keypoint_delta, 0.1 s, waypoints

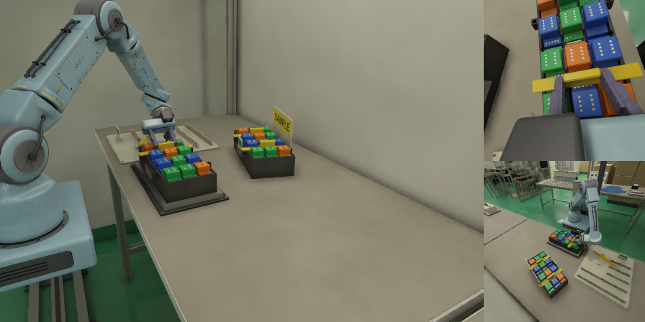R -215 347 1016, 40 58 -71, -88 1 -48, 49. Base. Camera 441, 0 38 93, 100 -1 0

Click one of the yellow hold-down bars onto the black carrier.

R500496501493503498509504506 B500500500
